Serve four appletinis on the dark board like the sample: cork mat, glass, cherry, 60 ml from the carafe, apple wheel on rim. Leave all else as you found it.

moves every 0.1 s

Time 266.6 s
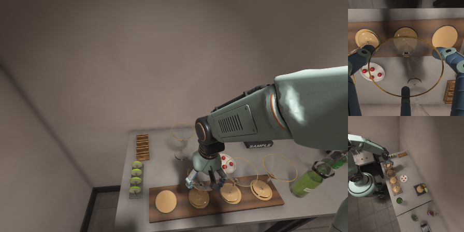C542 R528638322501600500409501542104t500435647i550529647m449528647e548514265

Rt500489500i512507500m489507500
Rt500495500
Ri506504500
hold
hold
hold
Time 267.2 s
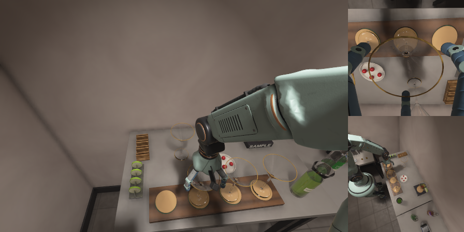C542 R528638322501600500409501542126t500429647i561536647m439535647e548514265

hold
R500491500
R500482500
R499477501500500499500
R498476505
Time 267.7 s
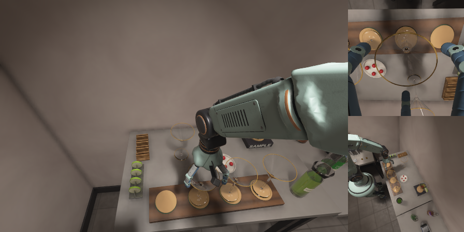C542 R528630323502600500409502542126t500428647i561536647m439535647e549513261

R494478516
R490483527
R487486538
R486488545500500501500
R487493547
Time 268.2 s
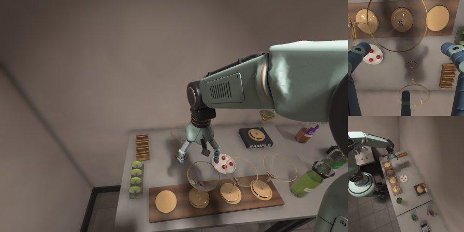C542 R522621341502600499409502542126t500428647i561536647m439535647e547515268

R488497548
R487503549
R487508548500500501500
R488513547
R489516546
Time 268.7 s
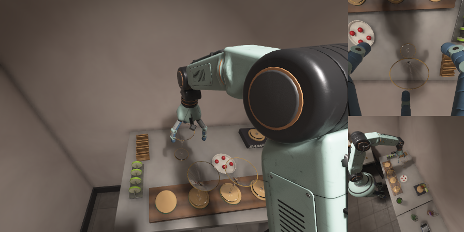C542 R515624367501600498409501542126t500428647i561536647m439535647e540527290

R491519541
R492519534
R495515525
R497510516
R498505507
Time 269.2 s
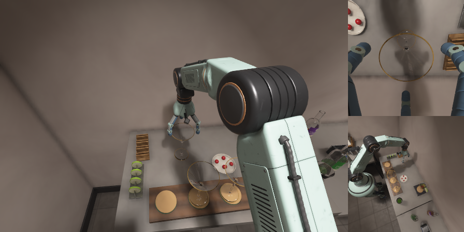C542 R512632381501600499409501542126t500428647i561536647m439535647e536539304

R499502502
hold
hold
R501505500501500501500
R501512501
R500516501
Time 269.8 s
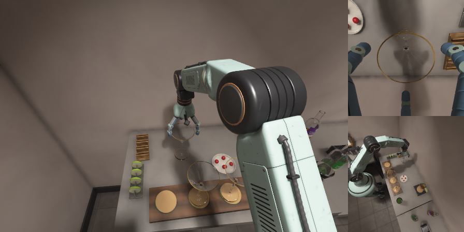C542 R512635381500600500409500542126t500428647i561536647m439535647e536540305

R500517501
R500516500
R500513500
R500506500
hold
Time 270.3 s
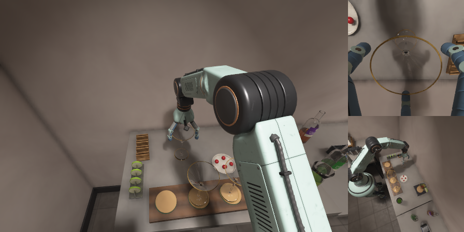C542 R512642382500600500409500542126t500428647i561536647m439535647e535542307

hold
Rt500513500i490494500m510494500
hold
Ri490494500m510495500
Rt500500499i496498500m504498500
Rt500494500
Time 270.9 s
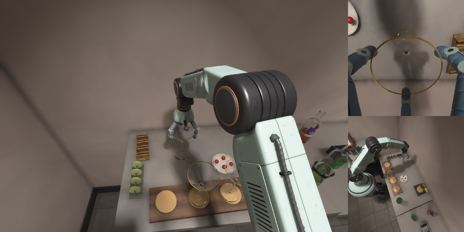C542 R512642382500600500409500542106t500438647i553530647m447530647e535542307

Rt500499501i493496501m507496501
Rt500505501i488493500m512493500
Rm512494500
hold
hold
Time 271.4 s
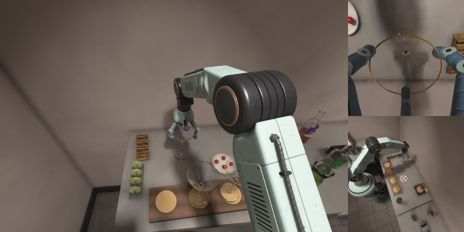C542 R512642382500600500409500542103t500436647i550528647m450528647e535542307

R500490500m510495500
R500481500
R498475496
R495475489
R490477477
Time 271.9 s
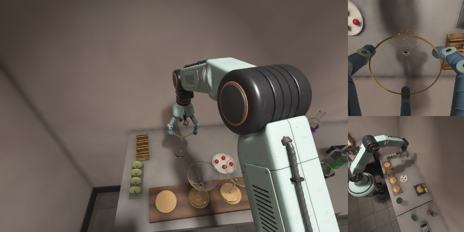C542 R510631378500600500409500542103t500436647i550528647m450528647e535538303

R485480467
R482483460
R481484456
R483488455
R484491453
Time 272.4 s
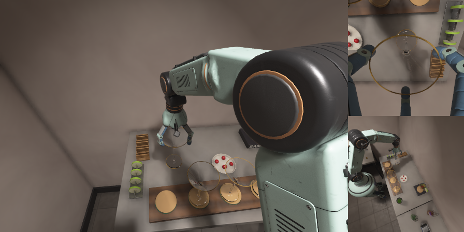C542 R501624356500600501409500542103t500436647i550528647m450528647e535526287

R486494452
R488497451
R490502452
R491506452
R492510455
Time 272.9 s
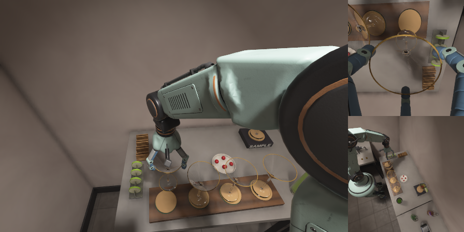C542 R496625330500600501409500542103t500436647i550528647m450528647e538517271

R493513460
R494512470
R495509481
R497505491m509494501
hold
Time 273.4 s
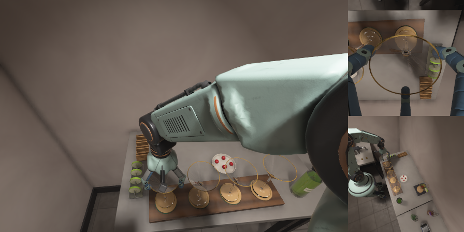C542 R493630318500600500409500542103t500436647i550528647m450527647e539515266

hold
hold
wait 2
R499499501
hold
hold
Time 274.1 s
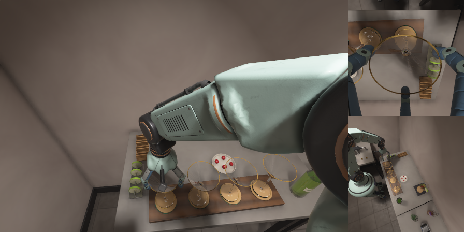C542 R493630318500600500409500542103t500436647i550528647m449527647e539515266

hold
R499507499501500499500
R498513499
R498514499500499499500
R499511500500500499500
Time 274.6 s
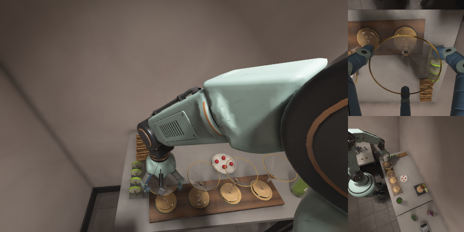C542 R492635318501600501409501541103t500436647i550528647m449527647e536517268

R500509499
R500508499t500505501i494496501m507496500
R500505500t500502500i498499500m502499500
Rt500499500i502501500m498501500
Rt500496500i505502500m496502500
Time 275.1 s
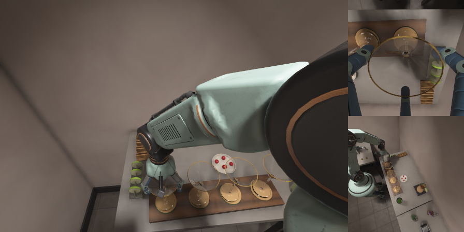C542 R492638318502600501409501542104t500435647i550528647m449527647e535518270

Rt500494500i506503500m494503500
Rt500491499i511507500m490507500
Rt500496500
Rt500499500
Rm498502499
Rt500501500
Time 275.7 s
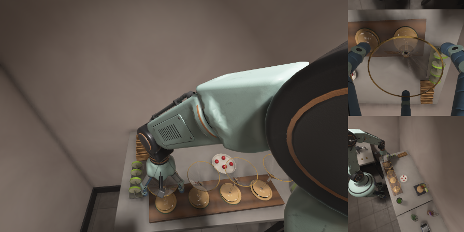C542 R492638318502600501409501542126t500428647i561535647m439535647e535518270

hold
hold
R500491500
R500481501t500507500i495498500m506497500
R502475503499500500500t500512500i490495500m511494500
R505474507499502499500t500511500i490494500m511494500
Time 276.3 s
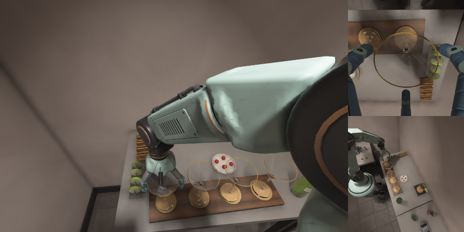C542 R493631318501600500409501542114t500435647i556533647m444532646e537516267

R509478515500504499500t500507500i491494500m511494500
R513482522500506500500t500504500i490494500m511494500
R516486526500508500500t500504500i490494500m511494500
R517489528500509500500t500506500i490494500m511494500
R516495528500510500500t500508500i490494500m510494500
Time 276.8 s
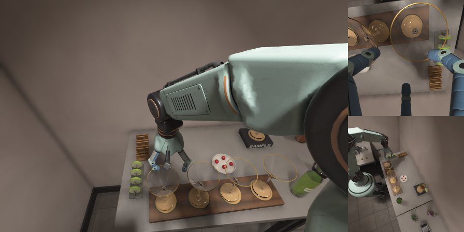C542 R499621330502600500415502552083t500445647i541524647m461523646e540516268

R516499529500511500500t500509500i489494500m510494500
R516504528500511500500t500509500i489494500m510494500
R516508527501511500500t500512500i489494500m510494500
R516512526501511500500t500512500i490494500m509495500
R517514524501511500500t500512500i495497500m504497500
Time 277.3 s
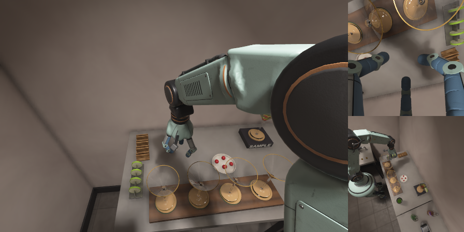C542 R508624345501600499427501569048t500462647i526515647m475514647e540519277

R519515523501511500500t500513500i496498500m503498500
R520516522501510500500t500503499i495497498m504498499
R521516520500509500500t500504498i491495497m509495497
R523517518500508500500t500503499i498499499m502499499
R524517516501507500500t500507499i496498499m503498499
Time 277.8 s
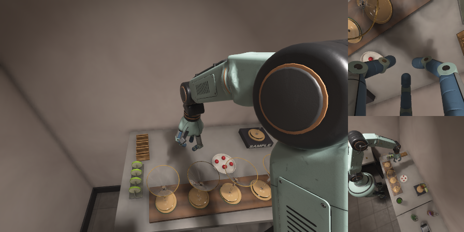C542 R519633356500600499441501581029t500473646i517510645m483510645e541525287

R524517514501507500500t500508498i494497497m505497497
R526518511500507500500t500498501i502501501m498501501
R526518510500506500500t500498502i506503503m495503503
R526519508501505499500i507504503
R526519506501505499500m497502501
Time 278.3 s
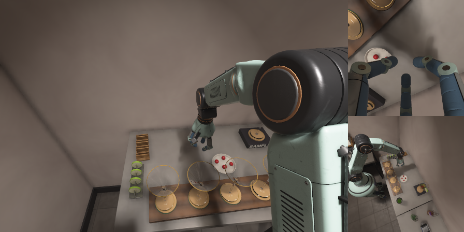C542 R533642363500600500451500587031t500475647i520512647m480512647e545529294

R526520504500505500500
R527521504500504500500
R526521502500504500500
R525521500500504500500
R525521499501504500500
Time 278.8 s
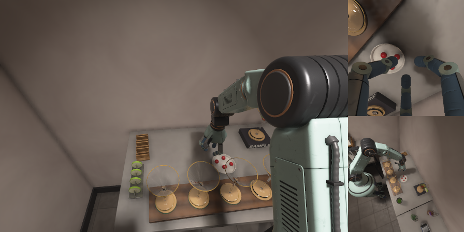C542 R547654364500600499458501591033t500476647i521512647m479512646e550533301

R525522498501503500500
R524522497500503499500
R524523495500503499500
R524524495500503500500
R522522494500503500500
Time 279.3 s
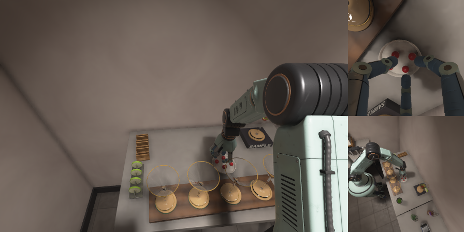C542 R560666363500600500464500593033t500476647i522512647m479512646e557538306

R518518495
R513513496500501500500
R507507498
hold
R500500500
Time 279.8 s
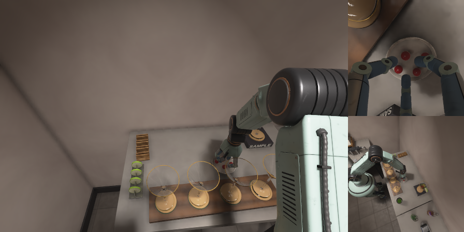C542 R566672361500600500466500594033t500476647i522512647m479512646e560541309

hold
R499501500
R499503500500498500500
R500506500500495500500
R500509500501492500500
R500511501501491500500
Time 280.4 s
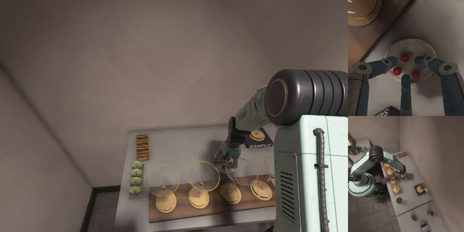C542 R566674361500600500459500591033t500476647i522512647m479512646e560543310

R500515500500494500500
R500518500500497500500
R500516500
R500513500
R500507500
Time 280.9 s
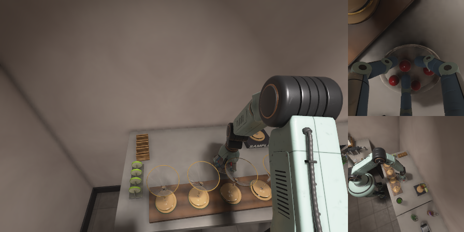C542 R566682361500600500454500589033t500476647i522512647m479512646e560548314

hold
hold
R500500500t500506500i495497500m504498500
hold
Rt500506500i495497500m504497500
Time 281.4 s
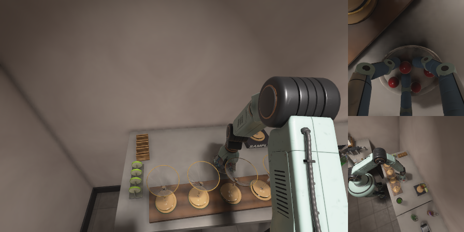C542 R566683361500600500454500589024t500481647i518510647m482511647e560548314

Rt500506500i495497500m504497500
Rt500506500i495497500m504497500
Rt500506500i495497500m504498500
Rt500503498i496498497m504498498
Rt500506496i492495495m508496496
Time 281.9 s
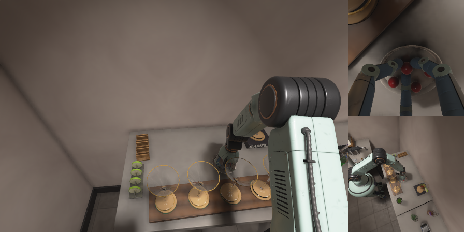C542 R566683361500600500454500589018t500485647i515509647m484509647e560548314

hold
Rt500505497m507496496
hold
hold
hold
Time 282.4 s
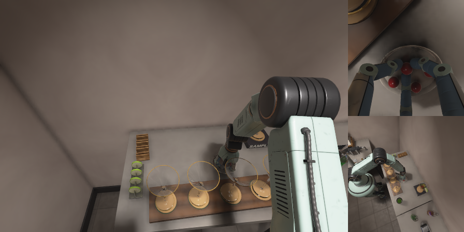C542 R566683361500600500454500589016t500485646i514508647m485509646e560548314

R500491500
R500481501
R499473504
R499468508
R499464517
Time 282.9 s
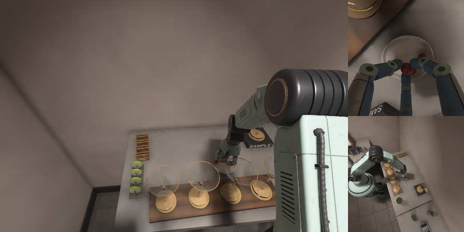C542 R565670364500600500454500589016t500485646i514508647m485509646e560542310

R499461524500501500500
R501457521500502500500
R504455510500503500500
R509454496
R513454484500502500500
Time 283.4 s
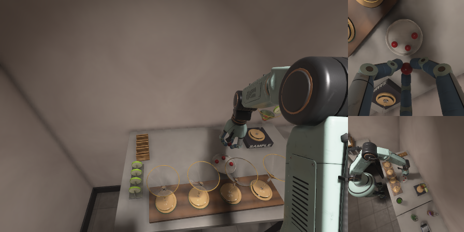C542 R568646369500600501457499590016t500485646i514508647m485509646e559534301

R516458475499503500500
R517460471t500505498i492497496m505496497
R519462469500502500500
R521464468500502500500
R525468467499502500500
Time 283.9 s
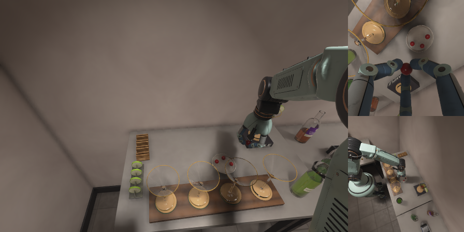C542 R578626353500600501461499592017t500485646i513509646m484508646e561520281

R529474466499502500500i494496497m507496497
R533485466499502500500
R534497466499502499500
R533508469499502499500
R529515474
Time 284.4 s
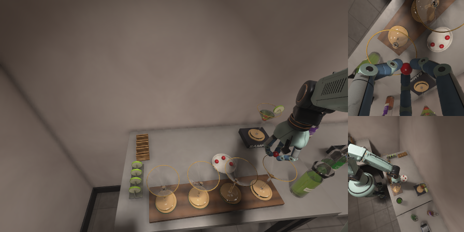C542 R596622335500600501465499594017t500485646i514508646m484508646e563515269

R521515481
R513511488
R506506495500501500500
hold
hold
hold
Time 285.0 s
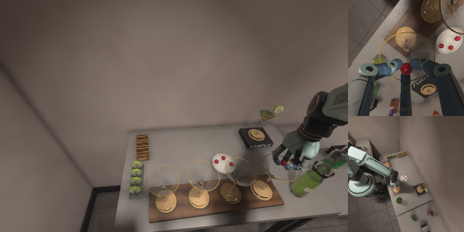C542 R601627331500600501465499594017t500485646i514508646m484508646e565515268

R500507500
R500515499499499499500
R500520500
R500522500
R500519500
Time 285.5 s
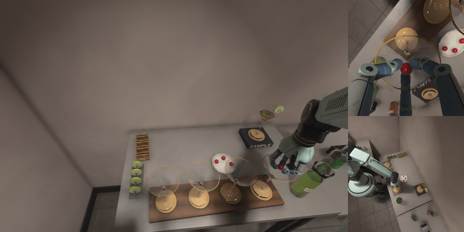C542 R601634330501600500465501594017t500485646i514508646m484508646e567517273

R500515500t500504498i496497498m506498497
R500508500t500501499i499499499m502499499
Rt500499500i501501500m499500500
Rt500497500i502502500m497501500
Rt500497500i502502500m497501500
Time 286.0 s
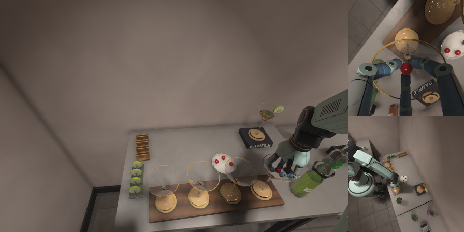C542 R601638330501600500465501594020t500483646i516509646m483509646e569518275

Rm498501500
Rt500497500m500501500
Ri501500500
Ri501500500
hold
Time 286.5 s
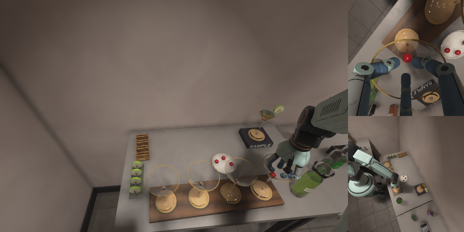C542 R601638330501600500465501594025t500479646i517510646m482510646e568518275

hold
R500491500
R500482500t500498500i502501500m498501500
R500475501500501501500
R498472504
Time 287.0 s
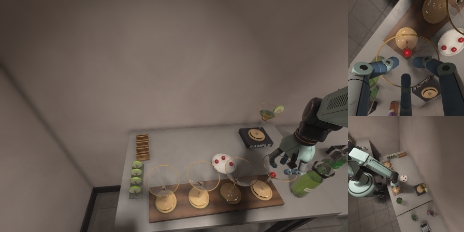C542 R601630331500600500465500594029t500477646i519511646m480511646e567517271

R492476513500500500500
R485482522500499499500
R479490533500498498500
R474498540500498498500
R472507541500498498500
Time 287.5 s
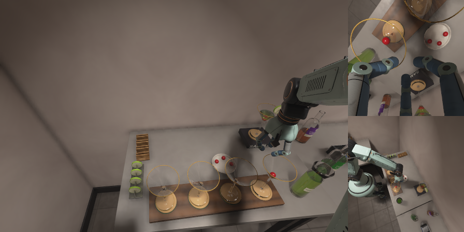C542 R590624346503600500463501593030t500477646i520511646m480511646e564518275

R472514540500498498500
R474521538500499498500
R475526535500499497500
R476532533501498497500
R478535530501497497500
